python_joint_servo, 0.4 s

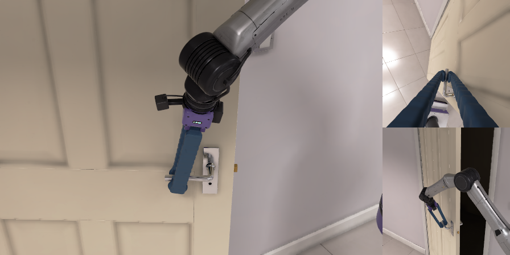R joints 51 40 88 150 -57 41, 377 -705 1021, -33 -26 -91, -90 -21 39, 12. Torso joints 195. Camera 1226 -425 1688, -83 -24 -50, -28 96 0
arm.servo_j([0.894, 0.696, 1.529, 2.616, -0.992, 0.718])
arm.gripper.move(0.012)
torso.move(0.195)

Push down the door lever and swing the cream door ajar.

arm.servo_j([0.901, 0.687, 1.530, 2.631, -0.987, 0.683])
arm.gripper.move(0.036)
